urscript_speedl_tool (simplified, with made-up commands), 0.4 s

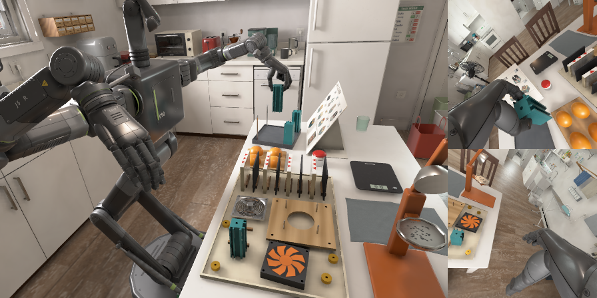R -185 292 468, 0 100 0, 78 0 -63, 96, tips 15 -12 123, 21 106 124, 4 106 125, -13 107 122, -28 104 102. L 227 365 1229, 0 100 0, -97 0 25, 34, tips 14 -20 124, 24 -65 125, 6 -73 125, -10 -43 56, -22 -42 51. Base. Camera 1452, -3 47 88, 100 6 0

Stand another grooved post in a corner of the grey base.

right: speedl(in_tool([0.001, -0.001, -0.001, 0.00, 0.00, 0.00]), a=5)
right: rq_move(0)
right: set_thumb([0.000, 0.000, 0.000])
right: set_index([0.000, 0.000, 0.000])
right: set_middle([0.000, 0.000, 0.000])
right: set_ring([0.000, 0.000, 0.000])
right: set_little([0.000, 0.000, 0.000])
left: speedl(in_tool([-0.223, 0.060, 0.011, 0.01, 0.01, 0.16]), a=5)
left: rq_move(202)
left: set_thumb([0.000, 0.000, 0.000])
left: set_index([0.000, 0.000, 0.000])
left: set_middle([0.000, 0.000, 0.000])
left: set_ring([0.000, 0.000, 0.000])
left: set_little([0.000, 0.000, 0.000])
set_base([0.000, 0.000, 0.000])
